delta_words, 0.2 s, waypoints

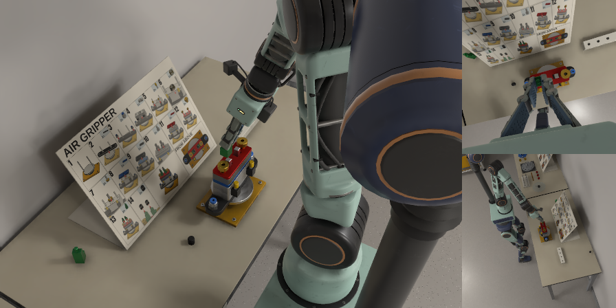R 8 816 837, -31 94 17, 52 1 86, 12. Base. Camera 1054, 1 72 69, 100 -1 0

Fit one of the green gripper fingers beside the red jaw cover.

R right 5 down 13 away 5 ccw 1 tipright 1 close 5 B500500500
